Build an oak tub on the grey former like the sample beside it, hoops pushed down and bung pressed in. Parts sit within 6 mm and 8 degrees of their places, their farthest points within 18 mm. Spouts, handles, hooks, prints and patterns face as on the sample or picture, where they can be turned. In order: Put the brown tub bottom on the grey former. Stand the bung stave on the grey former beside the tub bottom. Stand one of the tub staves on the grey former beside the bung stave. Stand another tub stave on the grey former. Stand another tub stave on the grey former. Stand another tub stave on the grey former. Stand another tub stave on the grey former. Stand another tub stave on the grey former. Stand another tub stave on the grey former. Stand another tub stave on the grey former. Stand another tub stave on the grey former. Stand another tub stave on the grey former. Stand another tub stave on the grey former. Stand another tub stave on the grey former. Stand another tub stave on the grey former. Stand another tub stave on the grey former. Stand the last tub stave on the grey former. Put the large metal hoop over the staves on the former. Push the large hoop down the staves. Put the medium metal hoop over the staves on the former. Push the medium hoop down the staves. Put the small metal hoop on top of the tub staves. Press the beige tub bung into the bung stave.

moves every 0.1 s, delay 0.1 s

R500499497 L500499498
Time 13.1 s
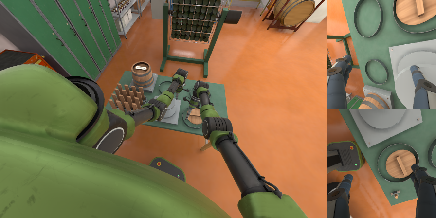C560 R555696359500600500550500587126t500425646i512574647m488574647e558616291 L538694410524588541456548424126t500575645i512426647m488426647e489631324

B502499501
B509498503
B517496505
L502500501 B526495508
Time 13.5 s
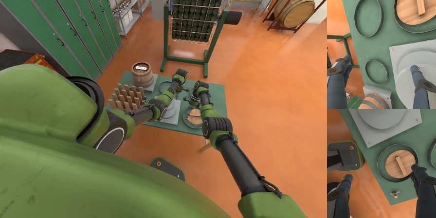C559 R555696360500600500550500587126t500425646i512574647m488574647e560615293 L539693410524588542456548424126t500575645i512426647m488426647e491631326

B533493510
R502500501 B539491512
B544490513
B547490514
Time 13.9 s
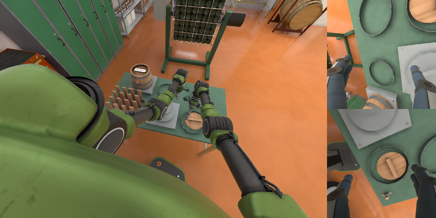C560 R555696359500600500550500587126t500425646i512574647m488574647e557615290 L538694410524588541456548424126t500575645i512426647m488426647e489630323

B547490515
B546490515
B544491514
B541492512
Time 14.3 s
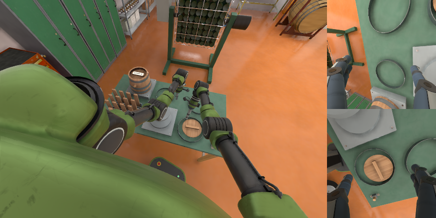C560 R554696359500600500550500587126t500425646i512574647m488574647e557615289 L538694409524588541456548424126t500575645i512426647m488426647e488631322

B536492511
B529493509
B521495507
B513497504
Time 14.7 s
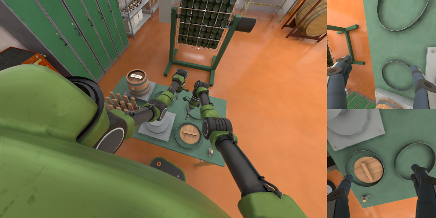C560 R554696359500600499550501587126t500425646i512574647m488574647e557616289 L537694409524588541456548424126t500575645i512426647m488426647e488631322

hold
hold
hold
hold
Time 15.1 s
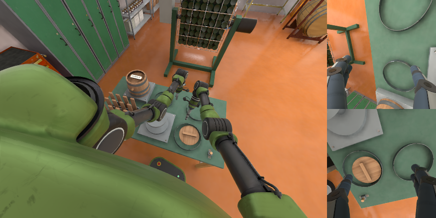C560 R554696359500600500550500587126t500425646i512574647m488574647e558616291 L538693409524588541456548424126t500575645i512426647m488426647e489631324

hold
hold
hold
hold
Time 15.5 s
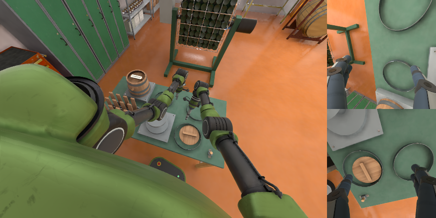C560 R555696359500600499550500587126t500425646i512574647m488574647e558615291 L538694410524588541456548424126t500575645i512426647m488426647e489631324

hold
hold
hold
hold
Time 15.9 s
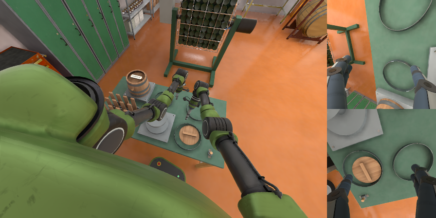C560 R555696359500600500550500587126t500425646i512574647m488574647e558616291 L538693410524588541456548424126t500575645i512426647m488426647e490631324

hold
R501502499502501500500t500505500i500495500m500495500 Lt500495500i500505500m500505500
R501505501505501500500t500512500i500488500m500488500 Lt500488500i500512500m500512500
R502510502508501499500t500511500i500489500m500489500 Lt500488500i500512500m500512500
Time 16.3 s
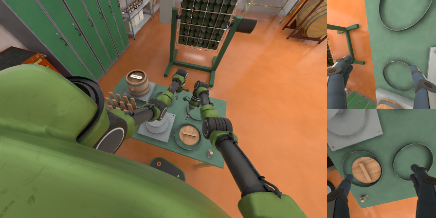C560 R555697360500600501550499587120t500431646i512568647m488568647e558617290 L538694410524588541456548424121t500570646i512432647m488432647e489631324

R503515503511501499500t500511499i500490499m500490499 L499498496t500489500i500511500m500511500
R504519497511499500500t500511499i500490499m500490499 L493498490500501500500t500489500i500511500m500511500
R505523488511497501500t500511500i500489500m500489500 L486497483500504500500t500489500i500511500m500511500
R506526477509495501500t500512500i500488500m500488500 L477496475501511500500t500489500i500511500m500511500
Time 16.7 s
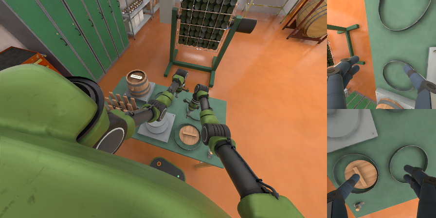C560 R556702361501599512550490586095t500444645i512556646m488556646e558622286 L537693408524588541456548424095t500557646i512445647m488445647e489632323

R506528470508493501500t500513500i500487500m500487500 L471493470502519500500t500489500i500511500m500511500
R506528466506492502500t500512500i500488500m500488500 L468491469505526501500t500489500i500511500m500511500
R505527464505492502500t500502500i500499500m500499500 L467490470507531501500t500489500i500511500m500511500
R505526464503492503500t500509499i500493500m500493500 L466491471507533503500t500489500i500512500m500512500
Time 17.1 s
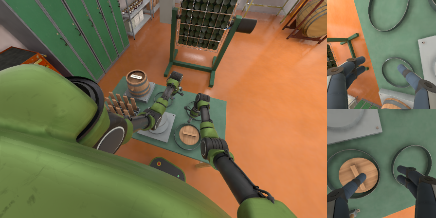C560 R558711352497598520544483588067t500458645i512541647m488541647e559635273 L528691400533587538441550437068t500543646i512458647m488458647e482641314

R505526463502492503500t500503500i500496500m500496500 L465492470506534505500t500488500i500512500m500512500
R505525463501492503500t500505500i500495500m500495500 L463493467505534508500t500488500i500512500m500512500
R504525462500492503500t500508499i500494499m500494499 L461494463504533509500t500488500i500512500m500512500
R503525463500493503500t500520496i500486498m500486498 L459495458503533511500t500491497i500507498m500507498
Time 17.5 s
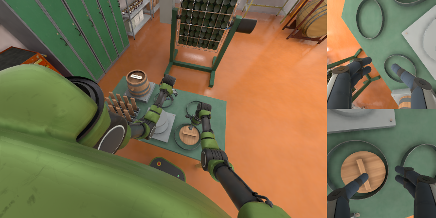C560 R559720340492597522536482592058t500463645i512537647m488537647e559643261 L517689390541586529419549468040t500529646i512472647m488472647e474648303

R503525464500493503500t500499500i500499500m500499500 L457496453501533511500t500496500i500503500m500503500
R503525469501494503500 L455496448499532512500t500493498i500506499m500506499
R503525474502494503500 L453497444497532513500t500483494i500513496m500513496
R503523482503496502500 L452496440495531513500t500497499i500503499m500503499
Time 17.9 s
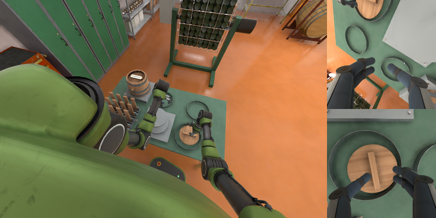C560 R560728330487597522529483594051t500466645i512534646m488534646e560647253 L502688374539591515408539501024t500520644i512479646m488479646e467653290

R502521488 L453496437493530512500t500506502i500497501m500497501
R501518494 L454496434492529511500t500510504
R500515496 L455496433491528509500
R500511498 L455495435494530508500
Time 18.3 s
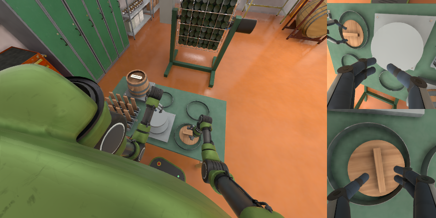C560 R561735326485596523527481595055t500463645i512535646m488535646e560649250 L487687353528596497409528531024t500521645i512480646m488480646e460655275

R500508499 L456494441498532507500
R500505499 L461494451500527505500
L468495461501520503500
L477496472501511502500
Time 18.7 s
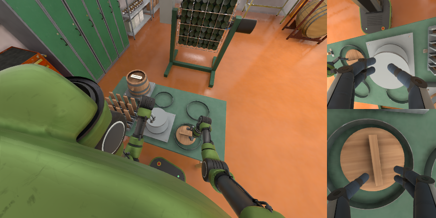C560 R561738326485596523527481594055t500463645i512535646m488535646e560648251 L471685334518597486423523560026t500522646i512479646m488479646e453654252

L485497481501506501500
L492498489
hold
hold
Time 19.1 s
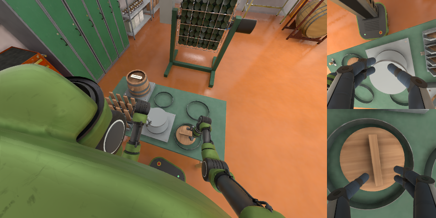C560 R561738326485596523527481594055t500463645i512535646m488535646e560648251 L467684329517598486426522564026t500522646i512479646m488479646e452652245

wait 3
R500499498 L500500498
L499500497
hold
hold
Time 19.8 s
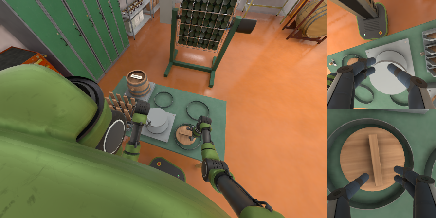C560 R561738326485596523527481594055t500463645i512535646m488535646e560648251 L467684328517598486426522564026t500522646i512479646m488479646e452652244

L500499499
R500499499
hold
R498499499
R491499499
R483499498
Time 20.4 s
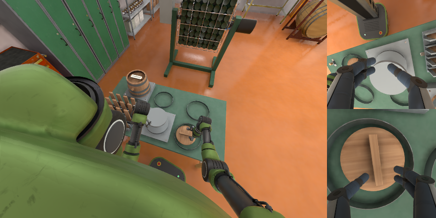C560 R561738326485596523527481594055t500463645i512535646m488535646e560648251 L467684328517598486426522564026t500522646i512479646m488479646e452652245

R479499498500501500500
R479499498
R486499499
hold
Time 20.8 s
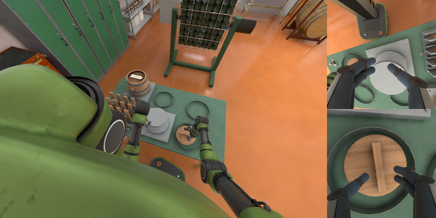C560 R555738326485596523528481594055t500463645i512535646m488535646e558649250 L467684328517598486426522564026t500522646i512479646m488479646e452652245

hold
R499500499
hold
hold
R500505499t500508500i500492500m500492500
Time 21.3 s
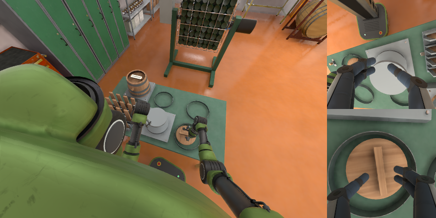C560 R553738326485596523528481594055t500463645i512535646m488535646e558649250 L467684328517598486426522564026t500522646i512479646m488479646e452652245

R499511500t500512500i500488500m500488500
R499515500500500501500t500512500i500488500m500488500
R499515500t500511500i500488500m500488500
R500511500t500511500i500489500m500489500
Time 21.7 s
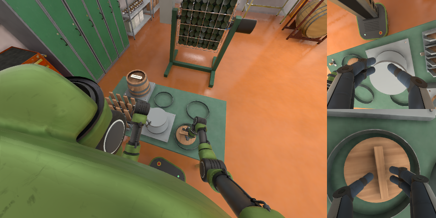C560 R553742326485596523528482594029t500476645i512522646m488522646e558648252 L467684328517598486426522564026t500522646i512479646m488479646e452652245

R500507500t500503499i500498499m500498499
R500504499t500502500i500498500m500498500
R500502499t500502500i500498500m500498500
Rt500508498i500493499m500493499
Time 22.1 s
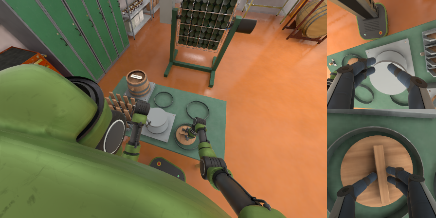C560 R553744326484596523528482594021t500481645i512519646m488519646e558647254 L467684328517598486426522564026t500522646i512479646m488479646e452652244

R500498499t500513495i500489496m500489496
R500492499t500513495i500488496m500488496
R500484499t500513495
R499471500
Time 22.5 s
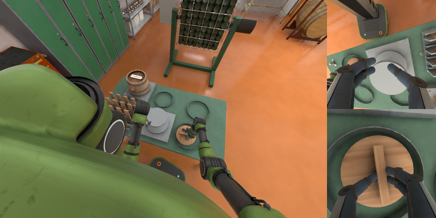C560 R553743326484596523528482594016t500483645i512516646m488516646e558647254 L467684328517598486426522564026t500522646i512479646m488479646e452652244

R498459501501501500500
R493446508504502500500
R489437516507503499500
R484433527510504500500
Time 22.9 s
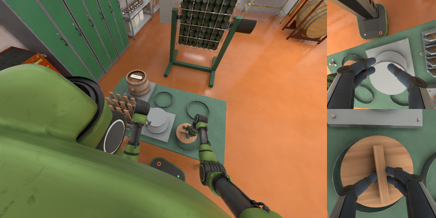C560 R551727329485595527530478593016t500484645i512516646m488516646e557650247 L467684328517598486426522564026t500522646i512479646m488479646e452652245

R479434534513506500500
R472436538513506501500
R464440537512506502500
R453446534508505504500
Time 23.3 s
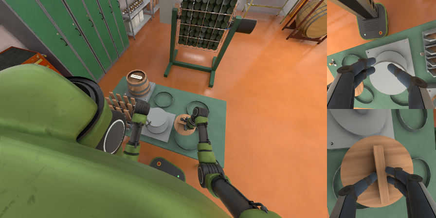C560 R544708340487591539535467588016t500483645i512516646m488516646e555650246 L467684328517598486426522564026t500522646i512479646m488479646e452652245

R443455528504504505500
R433467522499502504500
R426479515494500503500
R422491508490498500500
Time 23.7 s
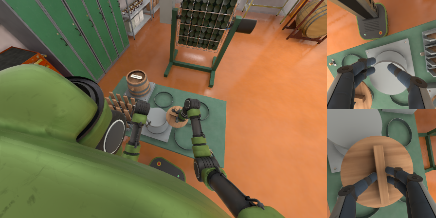C560 R522694350485590542540467586016t500483645i512516646m488516646e549646256 L467684328517598486426522564026t500522646i512479646m488479646e452652245

R420499504487496499500
R423504503487495497500
R428507506489496497500
R442510508493497498500
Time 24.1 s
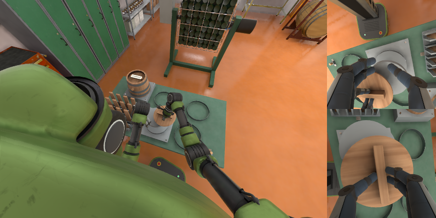C560 R500695351486595529536478591016t500483645i512516646m488516646e540639266 L467684328517598486426522564026t500522646i512479646m488479646e453652244

R457513508
R475514505
R488513502
R497509500
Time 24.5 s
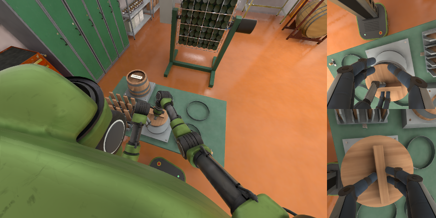C560 R486700354487596524534482592016t500483645i512516646m488516646e531629276 L468684328517598486426522564026t500522646i512479646m488479646e453652244

hold
hold
hold
hold
R500500499499500501500
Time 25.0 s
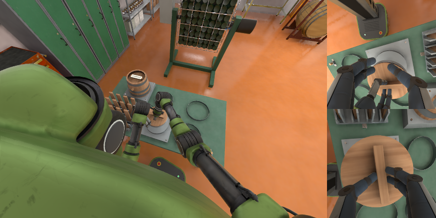C560 R485702354486596524534481592016t500483645i512516646m488516646e530627278 L467684328517598486426522564026t500522646i512479646m488479646e453652244

R500502500498500502500
R500504500
R500504500
hold
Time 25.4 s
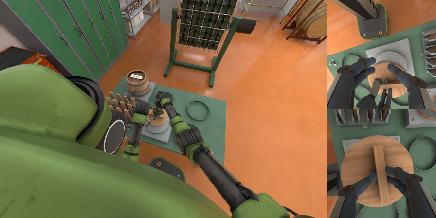C560 R485703354485596523534484593016t500483645i512516646m488516646e530625279 L467684328517598486426522564026t500522646i512479646m488479646e453652244

hold
hold
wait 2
Rt500510496i500492497m500492497 L502499497
R500498499t500503499i500497499m500497499 L504500496
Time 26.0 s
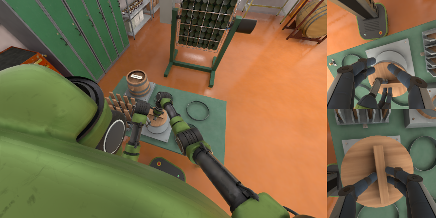C560 R485704355485596523534484593016t500483645i512516646m488516646e530625280 L467684328517598486426522564026t500522646i512479646m488479646e453652244

Rt500499500i500501500m500501500 L506500494500501500500
R500496499t500498500i500502500m500502500 L507500492500502500500
R501489498t500497500i500503500m500503500 L509500490500503500500
R503481497500501500500t500496500i500504500m500504500 L511501488500505500500
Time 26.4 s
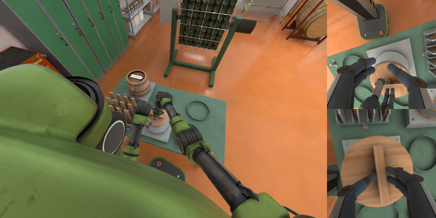C560 R485702355485596523534484593021t500481645i512518646m488518646e530625280 L470684326516598486427522565026t500522646i512479646m488479646e451651243

R513473493500505500500t500488500i500512500m500512500 L514501486500508500500
R526468487500509500500t500482500i500518500m500518500 L516501484500510500500
R545471477501516500500 L518501483500512500500
R561478467501523499500t500491500 L520501482500514500500
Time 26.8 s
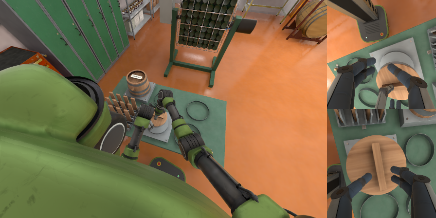C560 R490694353486596524540484590048t500467645i512531647m488531647e533630275 L474685322515598484433522571026t500522646i512479646m488479646e448651241

R572488460501528499500 L520502481500515500500
R576494457501531499500 L521502480500516500500
R577498456501532499500 L520502480500515500500
R576499456501533498500 L520502481500515499500
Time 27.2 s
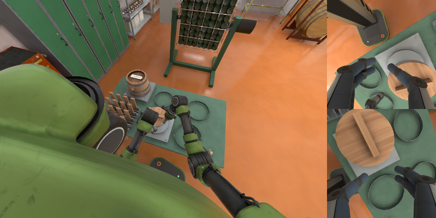C560 R513690341495596528565482574059t500461645i512537646m488537646e544645258 L480686317511598482446521581026t500522646i512479646m488479646e442649240

R575499456501534498500 L519502482500515499500
R575499456500534498500 L519502482500515499500
R575498456500535498500 L519502481500514500500
R575498456500536498500 L519502481500514500500
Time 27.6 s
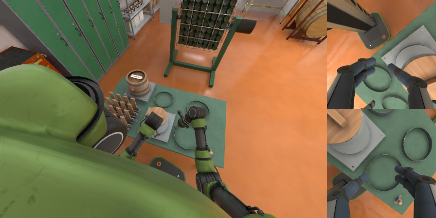C560 R538690328507596528588480544059t500461645i512537646m488537646e553653238 L486687311509598480461522589026t500522646i512479646m488479646e436648241

R574498456500537498500 L519502482500514500500
R573498456499537498500 L519502482500514500500
R574497456499537497500 L519502482500514500500
R574497457498538497500 L519502482500514500500
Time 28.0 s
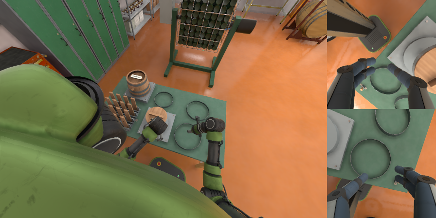C560 R563689313519596522598479504059t500461645i512537646m488537646e555655221 L492687306505598479475521595026t500522646i512479646m488479646e430648245

R574497457498538497500 L519502482499515499500
R574497457498539498500 L519502482499515499500
R574497456498539498500 L520502481500515499500
R575497456498539498500 L520502481500515500500
